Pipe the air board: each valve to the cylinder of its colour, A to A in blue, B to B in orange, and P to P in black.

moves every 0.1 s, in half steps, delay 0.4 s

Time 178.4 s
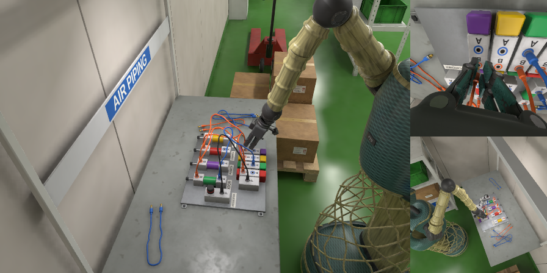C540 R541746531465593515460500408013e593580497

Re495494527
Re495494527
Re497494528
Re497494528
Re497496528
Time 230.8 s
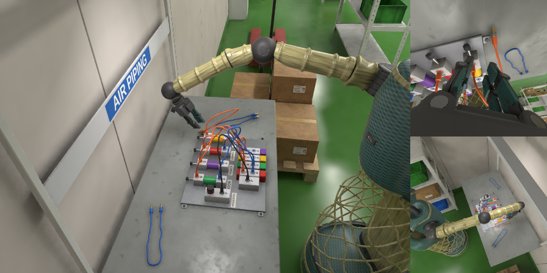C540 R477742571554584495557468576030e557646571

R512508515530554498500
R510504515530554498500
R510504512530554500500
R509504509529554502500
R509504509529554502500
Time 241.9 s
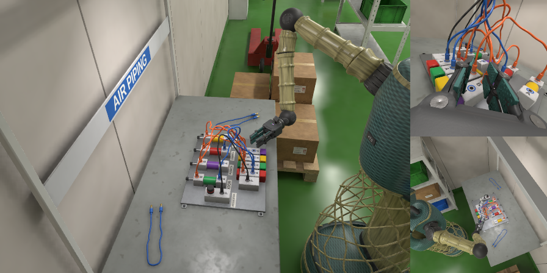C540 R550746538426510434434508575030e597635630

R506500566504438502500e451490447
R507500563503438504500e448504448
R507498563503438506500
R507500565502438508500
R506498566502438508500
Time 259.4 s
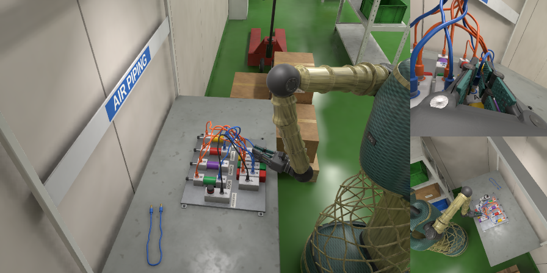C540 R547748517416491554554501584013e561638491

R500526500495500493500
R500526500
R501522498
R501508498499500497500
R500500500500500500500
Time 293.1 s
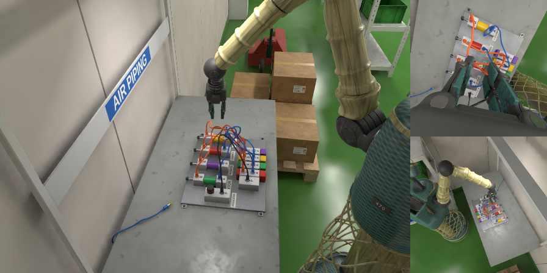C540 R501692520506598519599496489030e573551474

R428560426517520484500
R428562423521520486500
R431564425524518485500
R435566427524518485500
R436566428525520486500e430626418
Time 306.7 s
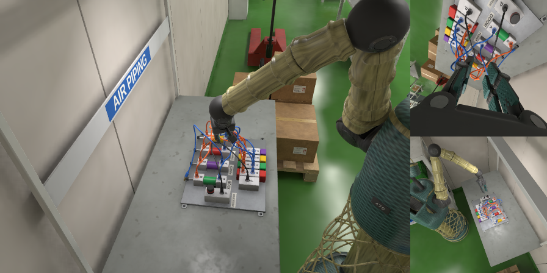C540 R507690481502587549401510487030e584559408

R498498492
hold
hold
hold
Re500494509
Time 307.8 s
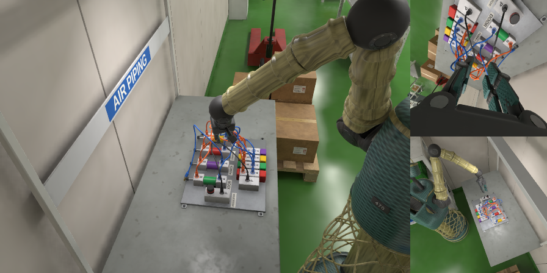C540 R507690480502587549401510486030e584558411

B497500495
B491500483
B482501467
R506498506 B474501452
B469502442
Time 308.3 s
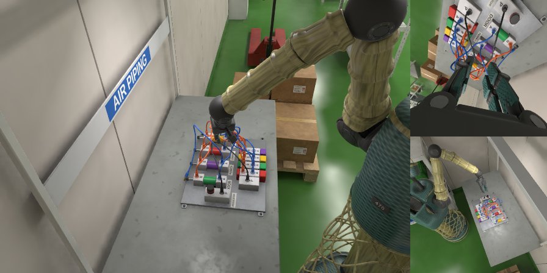C540 R507690480502587549401510486030e584556416

R505498503 B466502435
B464502435
B466502438
R501498498 B470502445
B476501457
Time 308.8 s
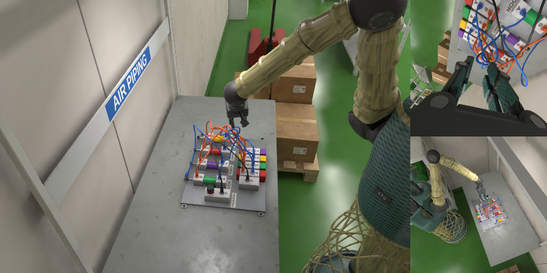C540 R531690513510587547401510503030e598556439

B484501472
R494500494 B492500487
R492500494
hold
hold
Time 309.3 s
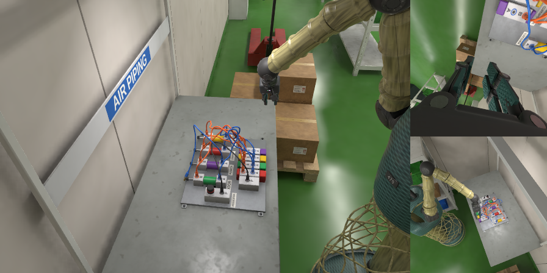C540 R567690546519588544403510523030e616556458

hold
R477502488491494500500
R446506474482490500500
R419514464476488499500
R402522455471488498500e475500595
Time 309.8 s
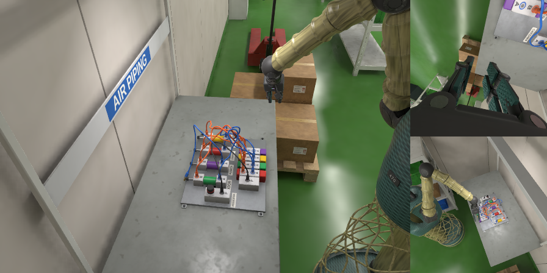C540 R569690547520587544404510525030e616556458

R389522448469492499500
R384516445467498498500
R382508449469504499500
R381500451470508500500e447534578
R380488452472514501500e448538568
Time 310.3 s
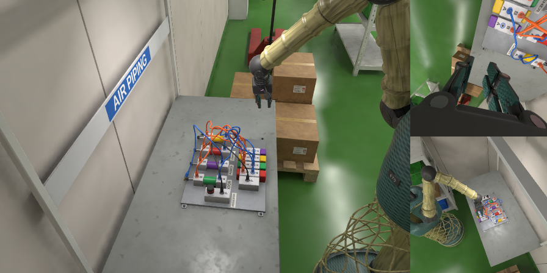C540 R553692539518594531402514514030e613555473

R380478457474520502500e446542555
R380472461475524500500e444548545
R380474461478530499500e439556538
R380494461479536498500
R384518463479538498500
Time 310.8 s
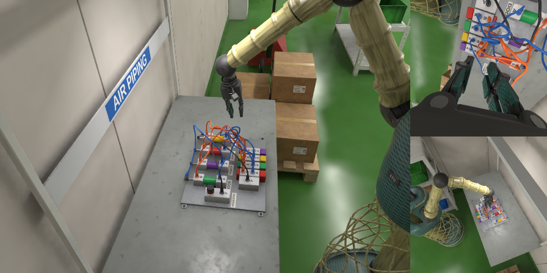C540 R520693526520598503403519515030e599564494

R393550466481540497500
R404574467483542498528
R418592468486542497500
R429600471486540497500
R437608473486542497500
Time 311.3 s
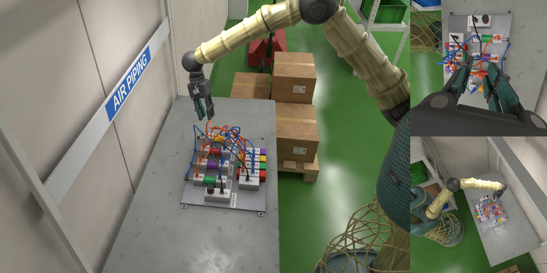C540 R487690516518596477411526537030e580581503

R445612475488544496500
R455614478488548496500
R465612481487550495500
R477602488487546495500
R488588493489542494500
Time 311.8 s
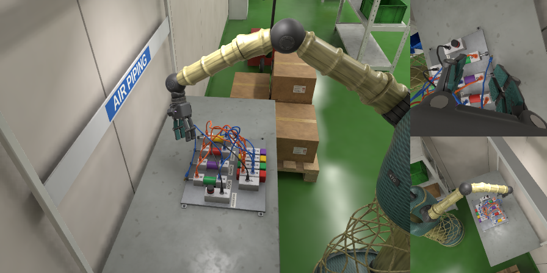C540 R463718507509590457435538566058e560612507

R498570495493532496500
R505554496496520498500
R505530498
R503508499499504502500
hold
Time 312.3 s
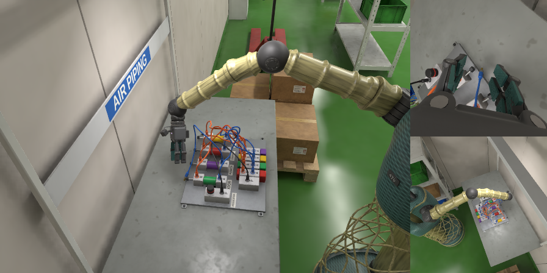C540 R456744504496585447466549580058e554626511

hold
R501500498
hold
R502500496
R500500496
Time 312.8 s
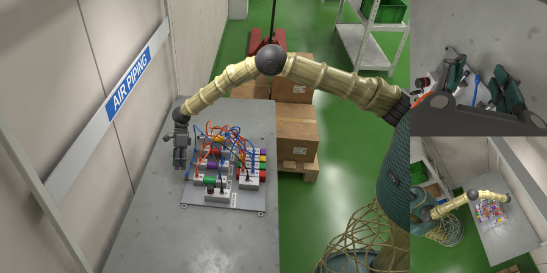C540 R456751504491583446474551582058e554629512

hold
hold
hold
R505504496500502500472
R506510494
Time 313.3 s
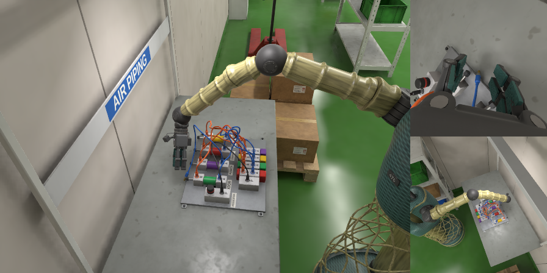C540 R456751503491584446474550582058e553629512

R510520494498502499500
R515526497
R514524499
R510518498
R510516498
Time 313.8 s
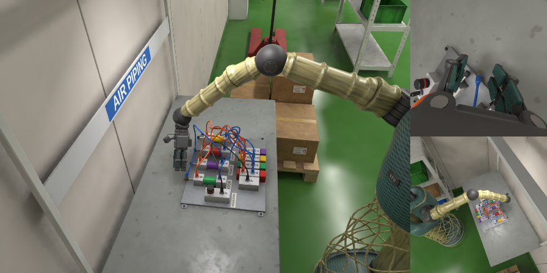C540 R457753502490584446475551582044e553629512

R510516498
R507512499
R504506500502500501470
hold
hold
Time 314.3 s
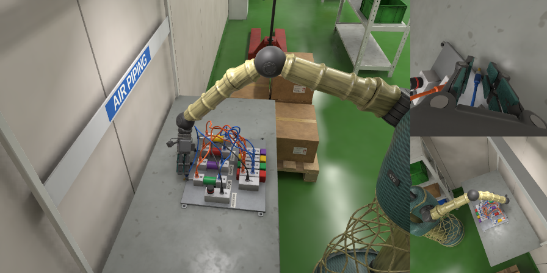C540 R460759502490583445475551582030e553631513

hold
R501496498500498500500
R503474499504490497500
R503448499508482493500
R507426499513472489500
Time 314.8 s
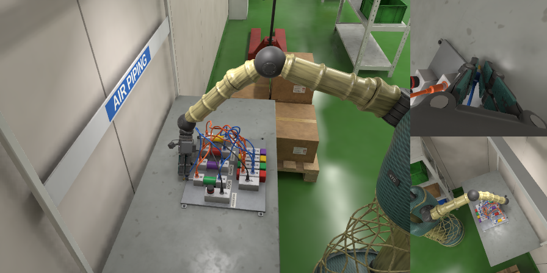C540 R461761502490583446475551583013e553632513

R513414498515460488500
R519402499514450487500
R525392500512444486500
R532386499507444488500
R539384498503444490500
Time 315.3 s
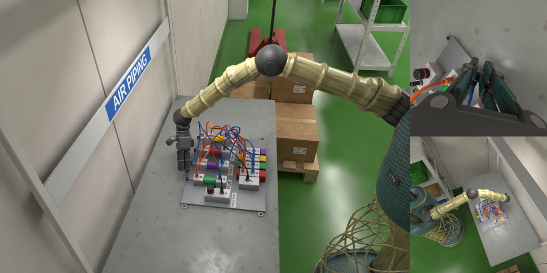C540 R462749502504587451464547581013e553625505

R546384499499442493500
R551384498494444494500
R557388499493444496500
R565392501491444500500
R577398500487446502500
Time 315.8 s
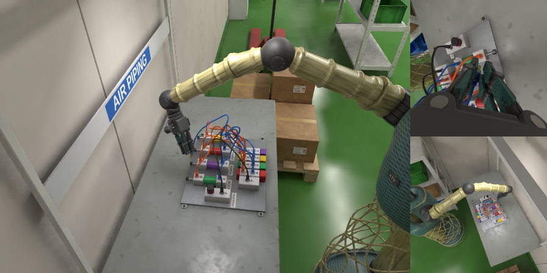C540 R470722502530589466434545560013e556616499

R589408502486448504500
R603432507486450506500
R614456511485452508500
R621486519485454510500e592416544
R622512526485456510500e586432555
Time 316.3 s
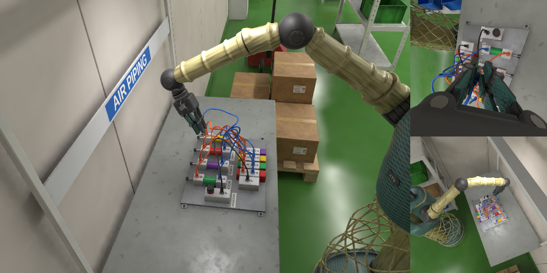C540 R489691502545587481413547511013e574588497

R613536535485454512500e577450564
R601550540484450517500e570464573
R586554543484446521500e565476582
R573554546485446524500e561486586
R562554544487446525500
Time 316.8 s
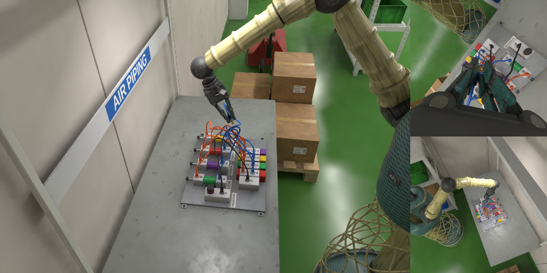C540 R521686507542590489413537466013e598567509

R553556541488446527500
R545556540489448528500
R540556539490448531500
R533556536492448532500e551520584
R528556533494448533500
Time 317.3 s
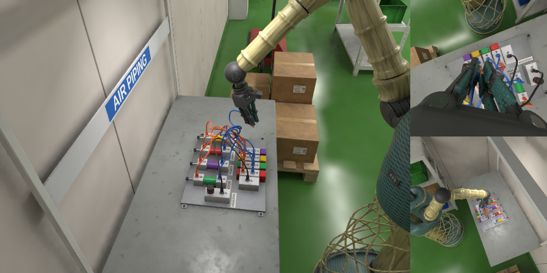C540 R542702519526596494437512423013e614564533

R523560528497448535500
R520562522499450536500
R514566516501452537500
R510570515503454538500
R503570511503462533500
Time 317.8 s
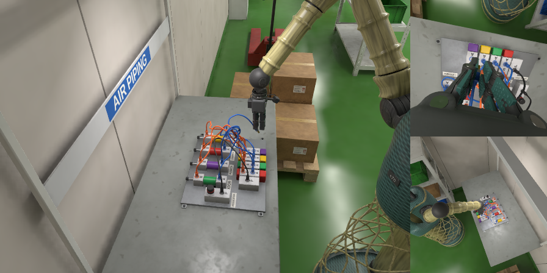C540 R551718530499600493483493402013e627569554

R498568504503470529500
R494560499503480520500
R492550498503488511500e400520420
R496528500502494505500e439516452
R499510502e476506481
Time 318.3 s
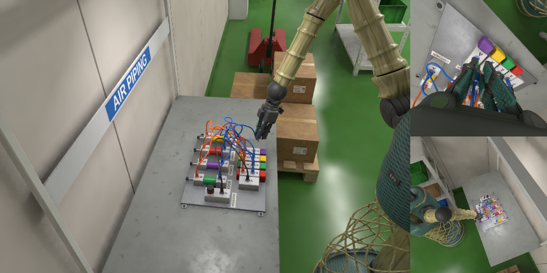C540 R554736534473595488525495403013e621573555

Re496500495
R500498500
hold
R498488499504496502500
R499472502507488508500
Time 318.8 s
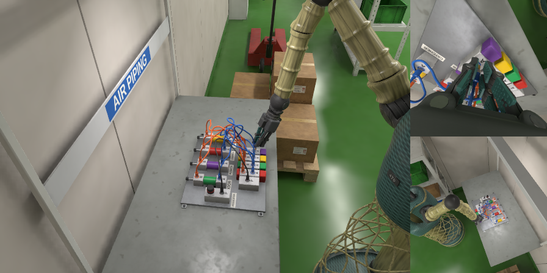C540 R553746533464592486537500407013e601576540

R500468504509480514500
R501476507511472517500
R499482511510462519500
R495480513508452520500
R496480516502450517500e533500549
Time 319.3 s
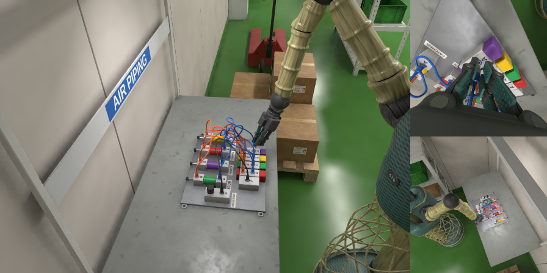C540 R552744534462592487541503409013e601574536

R496480516498454512500e513502523
R490482515494454506500e481506485
R486484513491450500500e446516449
R489492512488448493500e435528452
R491504509486452488500e438540472
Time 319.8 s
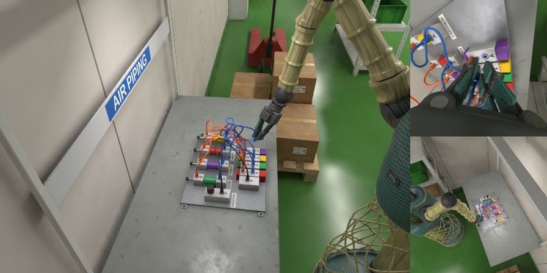C540 R552737537454586477570519431013e605572537

R493520505487458486500e439550488
R494542494489468487500e441558500
R494554486494480490500e450556510
R499552486497490496500
R499538488498496499500
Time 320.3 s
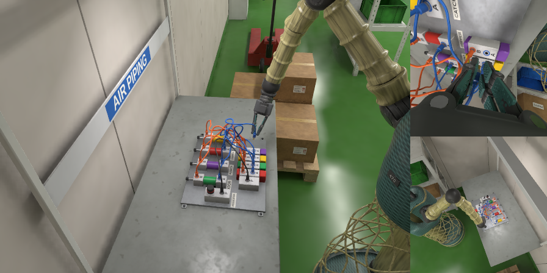C540 R549734541472583451594513468013e593577528

R501518494
R501504498
hold
R501498498
R500498500
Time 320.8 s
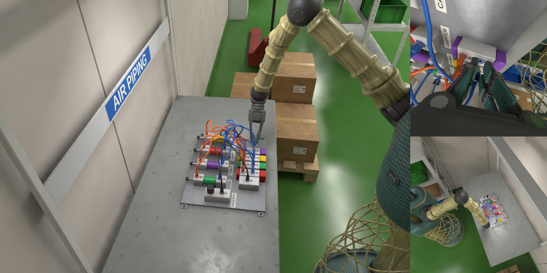C540 R548747538488581442599503485013e580591530

hold
hold
R502498501
hold
hold
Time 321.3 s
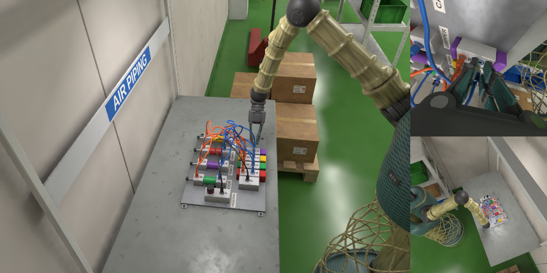C540 R548747538488581442599504485013e580591530

hold
R499506497
R499510497
R499512497
R501514498
R501516498502500501500
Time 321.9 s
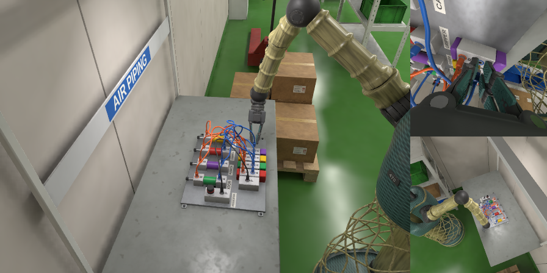C540 R548747539488581442599504485013e580591530

R501516498504500500500
R501522498
R499530497507500499500
R499530497
R499532497510500498500
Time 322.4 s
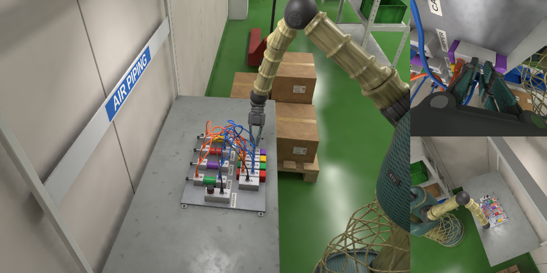C540 R548751538488581442599504485013e579594531

R499528497
R498526499
R498514499503500499500e499504502
R498504499500500500500e505498507
R500498500500500500500
